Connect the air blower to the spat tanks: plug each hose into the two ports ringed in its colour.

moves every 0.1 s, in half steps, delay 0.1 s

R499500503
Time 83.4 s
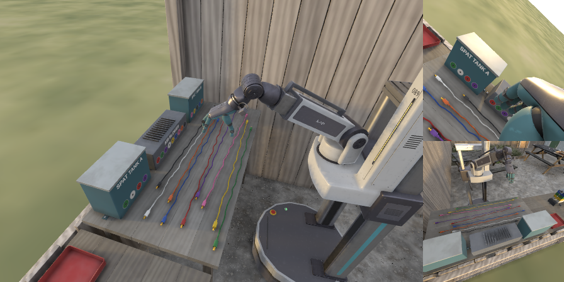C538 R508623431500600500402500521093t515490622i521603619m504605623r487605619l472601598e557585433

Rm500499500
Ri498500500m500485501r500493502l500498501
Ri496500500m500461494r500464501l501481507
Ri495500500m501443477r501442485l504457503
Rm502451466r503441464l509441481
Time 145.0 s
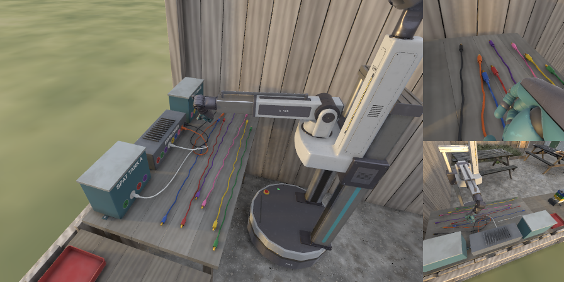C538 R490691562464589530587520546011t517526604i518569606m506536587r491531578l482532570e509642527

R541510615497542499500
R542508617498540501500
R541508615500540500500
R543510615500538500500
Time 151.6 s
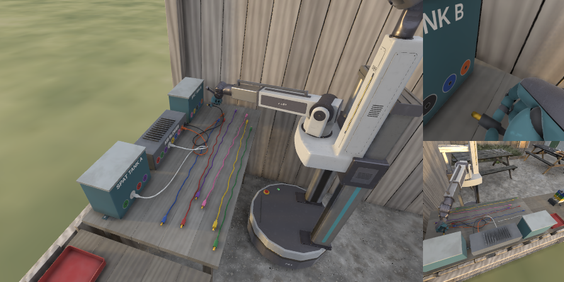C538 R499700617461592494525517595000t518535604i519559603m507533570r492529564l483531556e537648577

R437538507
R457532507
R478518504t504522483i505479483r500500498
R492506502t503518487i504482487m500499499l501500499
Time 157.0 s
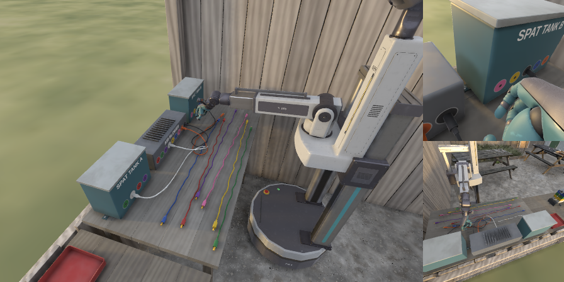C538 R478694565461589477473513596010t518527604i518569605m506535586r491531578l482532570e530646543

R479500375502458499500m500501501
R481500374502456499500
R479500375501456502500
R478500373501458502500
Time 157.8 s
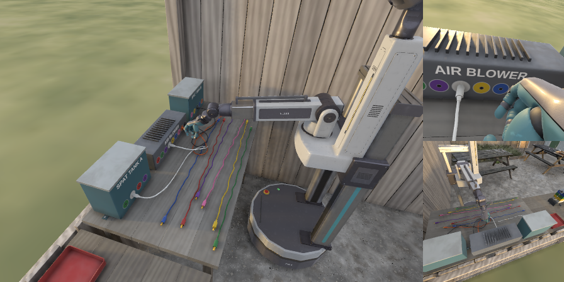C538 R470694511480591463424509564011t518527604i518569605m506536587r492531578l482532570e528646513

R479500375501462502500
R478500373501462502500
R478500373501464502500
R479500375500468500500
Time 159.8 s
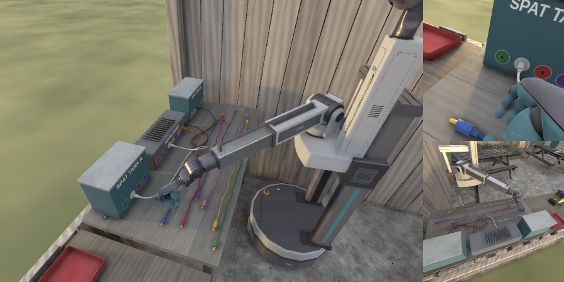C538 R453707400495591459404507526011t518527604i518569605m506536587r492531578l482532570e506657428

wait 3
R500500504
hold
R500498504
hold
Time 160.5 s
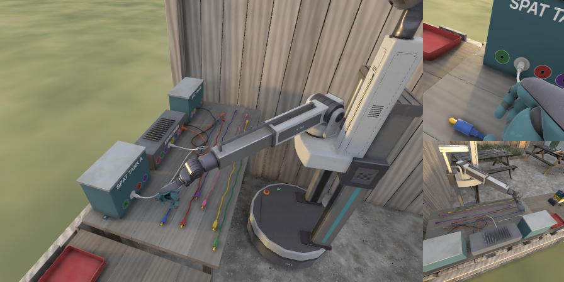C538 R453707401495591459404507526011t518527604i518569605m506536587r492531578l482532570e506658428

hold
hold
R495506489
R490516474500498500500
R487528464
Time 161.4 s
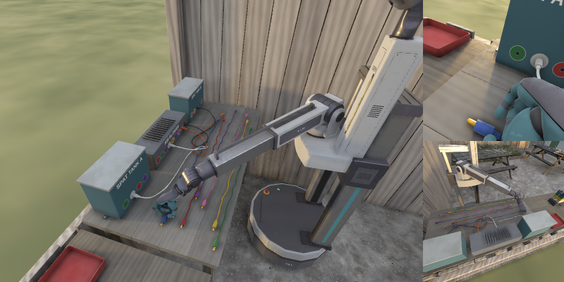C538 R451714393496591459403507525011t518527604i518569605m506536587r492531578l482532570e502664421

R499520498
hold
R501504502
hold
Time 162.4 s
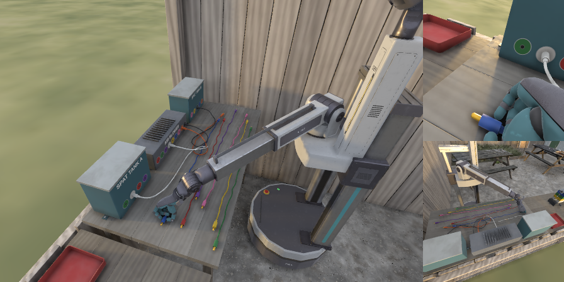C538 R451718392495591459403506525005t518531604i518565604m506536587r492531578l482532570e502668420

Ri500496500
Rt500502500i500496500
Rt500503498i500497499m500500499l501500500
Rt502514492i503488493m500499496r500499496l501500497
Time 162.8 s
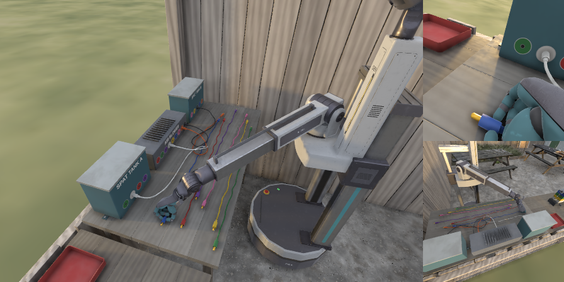C538 R451718392495591459403506525001t517533604i519561604m506536587r492531578l482532570e502668420

Rt503522485i505480485m500498496l501499496
R499492503t503519489i503483488m500498496r500499496l502499496
R499478503t502514492i500488492m500498496r500499496l502500496
R499458507t501510495i501492496m500499496r500499496l502500496
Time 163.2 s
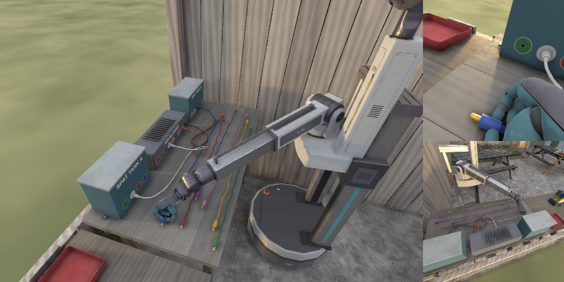C538 R451718392496591459403507525000t518535603i519559602m506534583r492530575l483531566e502668420

R501438511m500499496r500499496l501499496
R500416518t501509494m500499496r500499496l500499496
R499396527i502490494m500499496r500499496l500499496
R502384537m500499496r500499496
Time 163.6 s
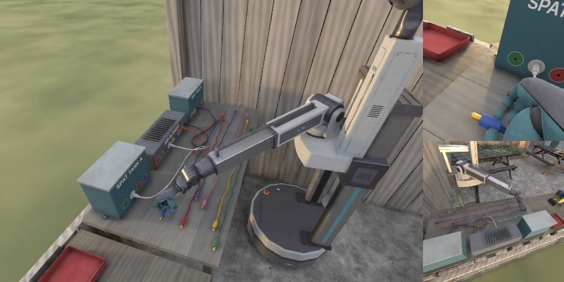C538 R451706393496591459403507525000t518535604i519560604m506533578r492529570l484531561e503657422

R503378543m501499496r500499496l500501498
R503380549t502512492i503488492m501500496r500500496
R504388560t502514491i503485490m500500497
R505400577499510498500t502517489i504483488m500500497r500500497
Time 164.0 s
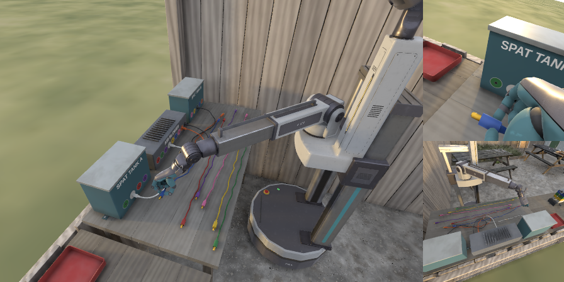C538 R452681402496591459403507525000t518535604i519560604m507532572r492528566l483531557e504636429

R507414594499522498500t502519487i504481486r500501497
R509438608499532498500t502521485i504480484l501500500
R511460621501536497500t503522484i505479483
R511478627500540496500
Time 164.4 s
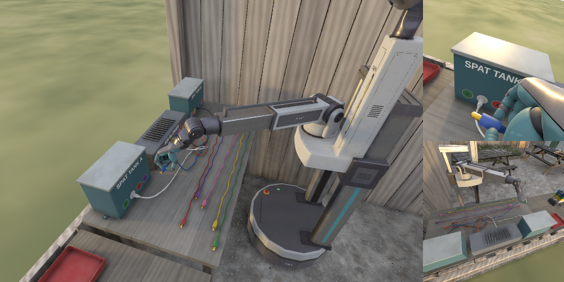C538 R453663420491591459408508538000t518535603i519559603m507532570r492529564l483531557e508620442

R512492629500542496500
R511500632499544498500
R511502632499544498500
R511502632501546497500
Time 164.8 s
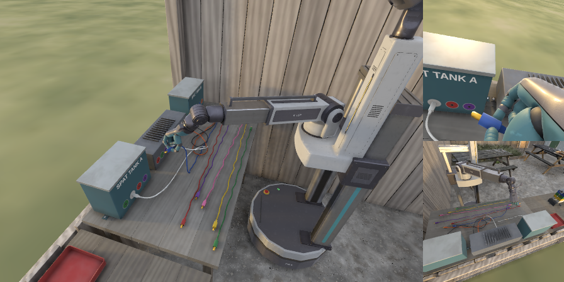C538 R456660447482591463423510563000t519536604i519559603m507532570r492529564l483531556e512617457

R510502630500546496500
R510504630498546496500
R510504630499548498500
R509510628501548497500
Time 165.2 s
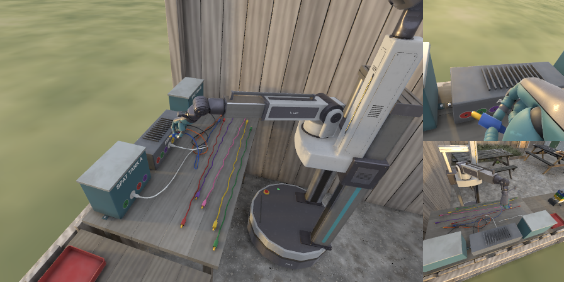C538 R458660474472591469447513584000t519536604i519559603m507532570r492529564l483531556e514616472

R510518630501548497500
R510536626499546498500
R511556617499544498500
R507578600499544498500
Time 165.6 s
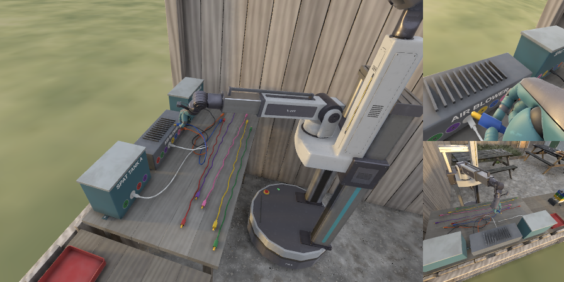C538 R461664500465591479478514597000t519536604i519559603m507532570r492529564l483531556e512619487

R505598582497544499500
R503614567497542499500
R500618555499538498500
R494612549499532498500
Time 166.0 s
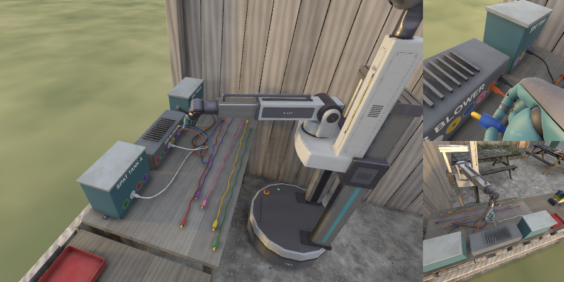C538 R462680517460591487505516599000t519536604i519559603m507532570r492529564l483531556e508635496

R489598538499526498500
R485576529499518498500
R483556519
R486534513
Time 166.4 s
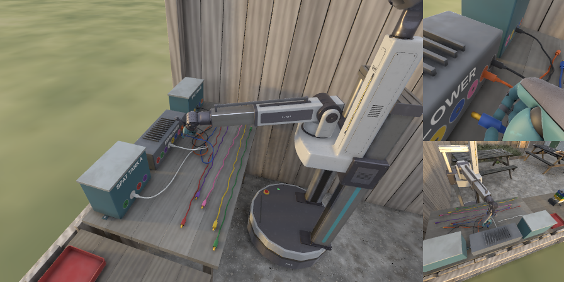C538 R460702526459591495526517595000t519536604i519559603m507532570r492529564l483531556e500652501

R492514506t501518487i504482486
Rt501514490i503485490m500500499r499499498l500500499
Rt500509493i502489493
Rt501508494i502490494
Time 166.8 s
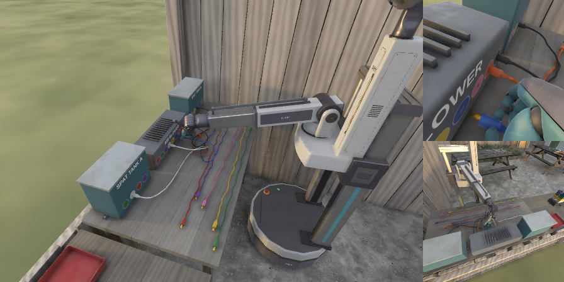C538 R458708528460591496528516595000t518536604i519560603m507532569r492529563l483531556e498656502

Rr500500499l501500501
hold
hold
hold
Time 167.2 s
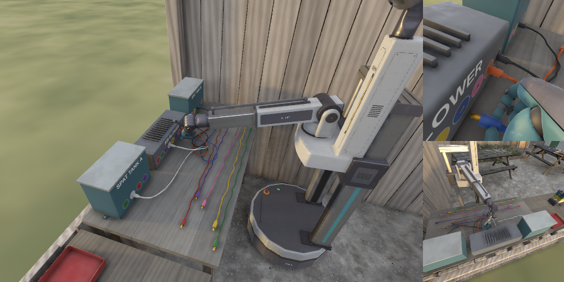C538 R458708528460591496528516595000t518536603i520561604m507532569r492528563l483531555e498656502

hold
hold
hold
hold
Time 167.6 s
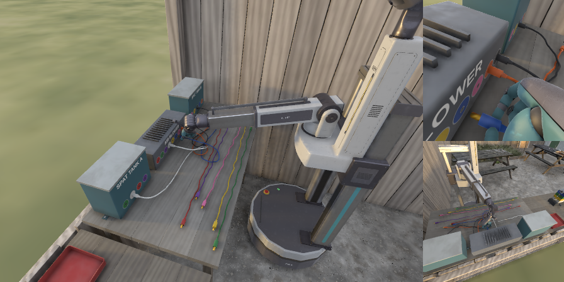C538 R458708528460591496528516595000t518536603i521561604m507532569r492528563l483531555e498656502

hold
hold
R499500503
R495500504500502500500
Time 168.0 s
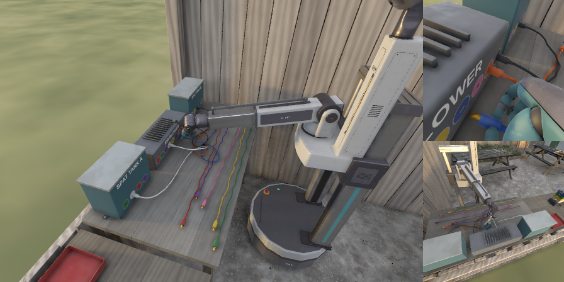C538 R458708528460591496528516595000t518536603i521561604m507532569r492528563l483531555e498656502

R491500504500504500500
R489502505500504500500
R491502504
R491500504500502500500
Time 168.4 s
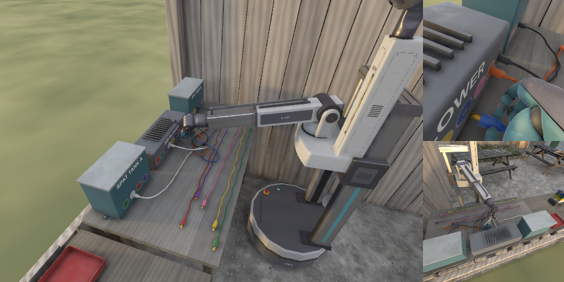C538 R457708529459591497530516594000t518536603i521561604m507532569r492528563l483531555e496656502

R491500504
R489500505
R488500503
R488500503
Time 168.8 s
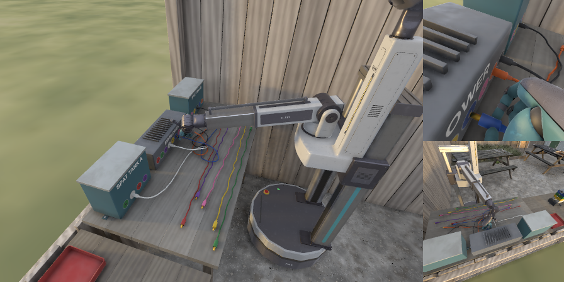C538 R455708529459591497531516594000t518536603i521561604m507532569r492528563l483531555e494656502

R490500502t501508495i500488493m500500501r500501500l501500502
Rt502511494i501486491
Rt503514492i504484489
R495502503t503516490i504482487
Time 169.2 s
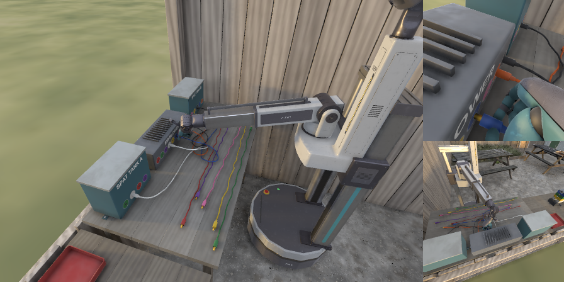C538 R453708529459591498531516594000t517536603i519560603m507532569r492529564l483531556e492656502

Rt504519488i505480485
R493500503t504521485i505478482
R484500503500498500500
R475500503
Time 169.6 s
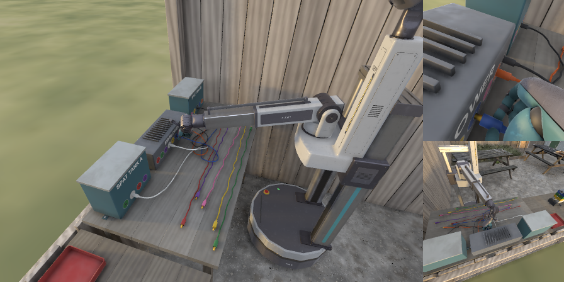C538 R453708529459591498531516594000t517536603i519560603m507532570r493529564l483531556e492657502

R470500503i505479483
R470500501
R470502501
hold
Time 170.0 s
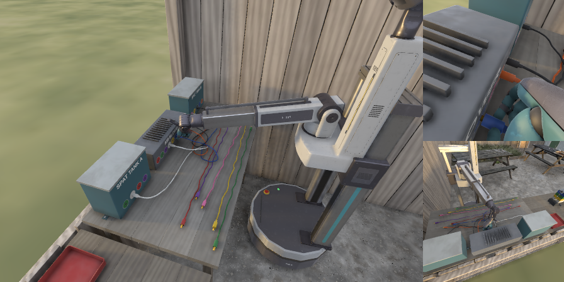C538 R451708530459591498531516594000t515537602i519561603m507532570r493529564l483531556e490657503

R478502504
R486500502
R492500502
R498500501
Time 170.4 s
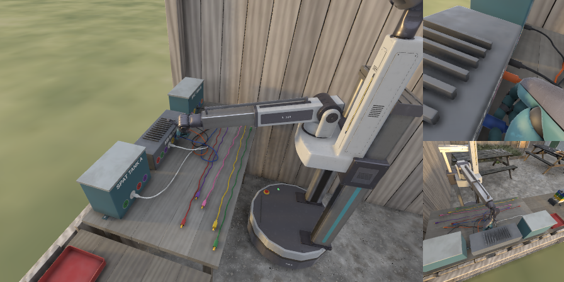C538 R450708530459591498531516594000t515537602i519561603m507532570r493529564l483531556e489657503

R496500502499498498500
hold
hold
R496500502t503515492i503484490
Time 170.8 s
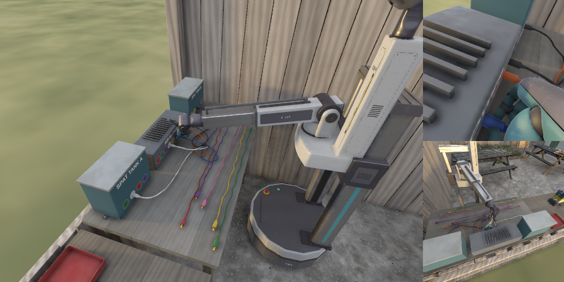C538 R450708530459591497530517594000t516537602i519561603m507532570r493529564l483531556e490656503

Rt501504498i501496498r500500499l500500501
R498498501t500499500i499500500r500500501l501500500
Ri499500500r499500500l501500500
R503494501t501499499i500500499r500500499l501500500
R509490500t500499499i500500499r500500499l499500500
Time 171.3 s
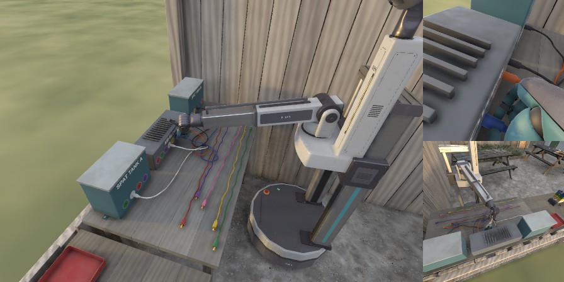C538 R450708530459591497530516594000t516536603i518563604m507532570r492529565l483531556e490656503

R517478499t500496500i500502500l499500500
R527464501t500491502i499506501m500501507r500500503l500499504
R541454512500508500500t501493502i499505501m499501511r499501509l500500505
R557452528500516500500t501496501i499502501m499502511l500500507
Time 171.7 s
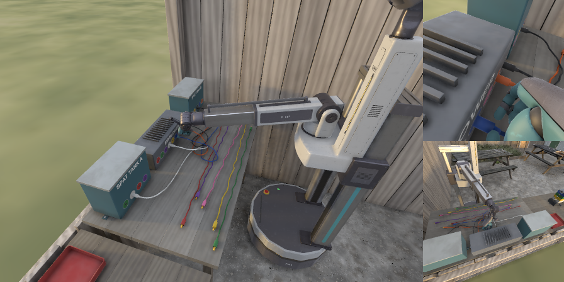C538 R454703530459591497530516594003t516531603i518566604m507532571r493529565l482531557e493652503

R571460553502526499500t501499500m499503509r499502508l500501509
R581474573502534499500m500501503r499502506l500501508
R584488584502538499500m500501503r500501503l500502506
R586494588504542498500m500501503r500501502l500501502
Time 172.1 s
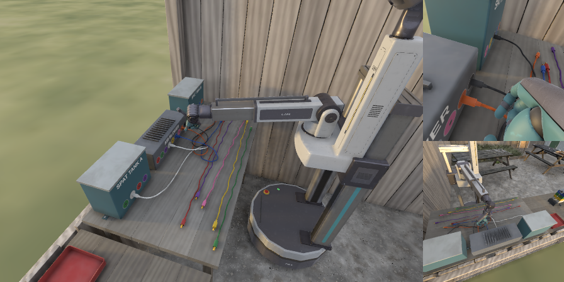C538 R468695539459591504545516588009t517527604i517568605m506535583r491531576l482531567e503645509

R582498585504542498500l500501502
R583500587503544496500m500501502
R583500587503546496500m500501501
R583500587503546496500l500500501
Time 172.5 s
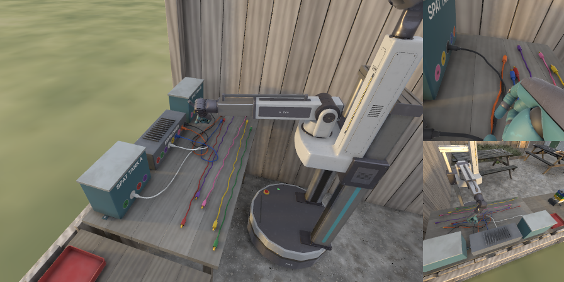C538 R486694557463591518569514571010t517527604i517568605m506535586r491532578l482532570e511645522

R583502587503546496500
R583502587503548496500
R583502587503548496500
R583502587503546496500
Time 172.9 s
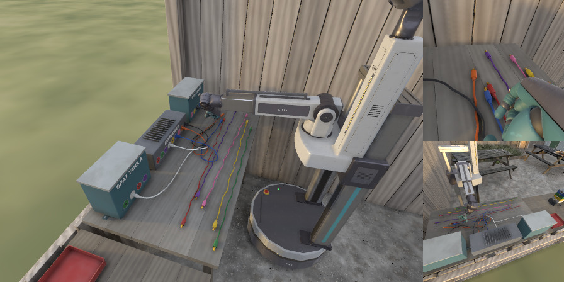C538 R504694575473591530589512544010t517527604i517568605m506536587r491532578l482532570e518645537

R583502587503546496500
R583504587503544496500
R583506587502542495500
R585510586502542495500
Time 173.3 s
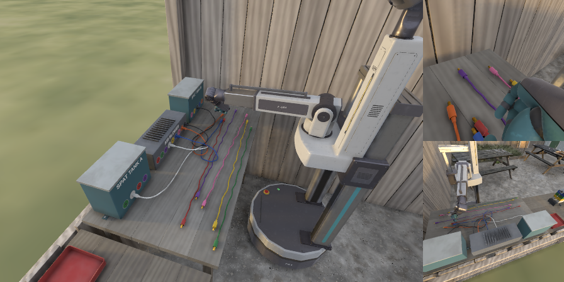C538 R522694593485591538599510514010t517527604i517568605m506536587r491532578l482532570e524646556

R582518585501540497500
R579528582501536497500
R567536572501528497500
R551542558501520497500
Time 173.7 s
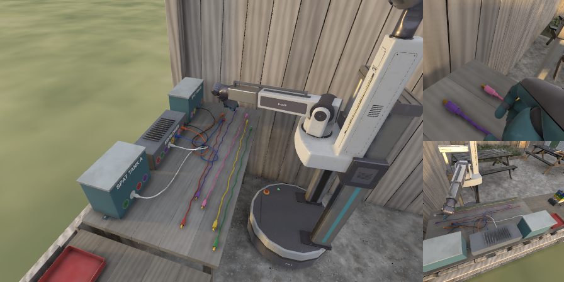C538 R540698611498591541599508485010t517527604i517568605m506536587r491532578l482532570e532649577

R532540540501510497500
R517534527
R507520514
R500508504500500500500
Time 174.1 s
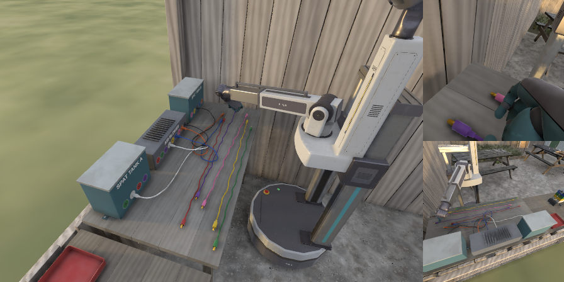C538 R548706620503591541597507476010t517527604i517568605m506536587r491532578l482532570e537657587

hold
hold
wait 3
R499500498
hold
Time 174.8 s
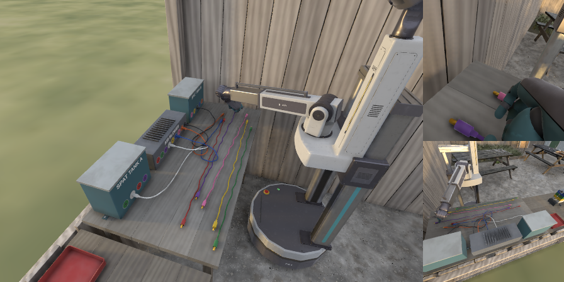C538 R548707621503591541597507476010t517527604i517568605m506536587r491532578l482532570e537657588

hold
hold
R501506513
R504514527500502500500
R506528537
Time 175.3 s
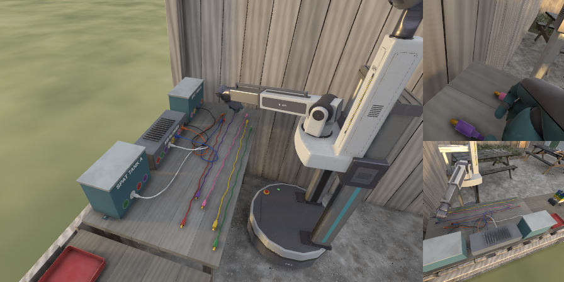C538 R549708622503591541597507476010t517527604i517568605m506536587r491532578l482532570e537658588

R509536538500502500500
R506540528
R502536514
R501526506
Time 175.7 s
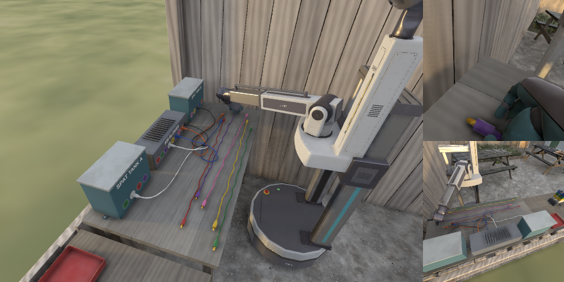C538 R550715629504591541597507475010t517527604i517568605m506536587r491532578l482532570e538664595

R501518502
R500510500
hold
Ri500501501
hold
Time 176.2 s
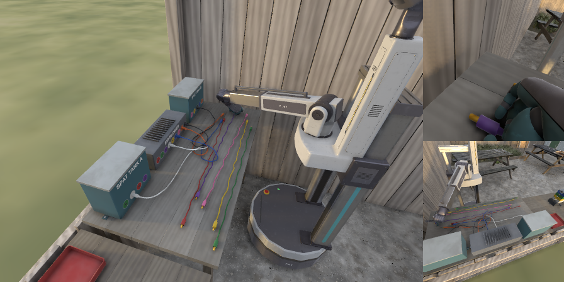C538 R551718629504591541597507475010t517527604i518567604m506536587r491532578l482532570e538667596

Rt501502500i500500501
Rt500505500i500497501
Rt500505500
Ri500496500
Rt500502500i500496500
Rt500502500i500496500
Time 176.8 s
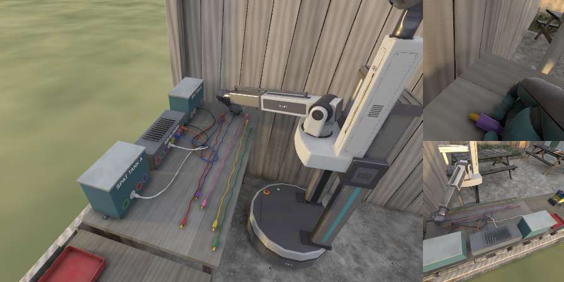C538 R551718629504591541597507475003t517532604i518564604m506536587r491532578l482532570e538667596

Rt500502500i500496500
Rt501503498i501496499r500499499
Rt502513492i503487492m500499497r500499496l501500498
Rt503522485i505480484m500498496l501499496
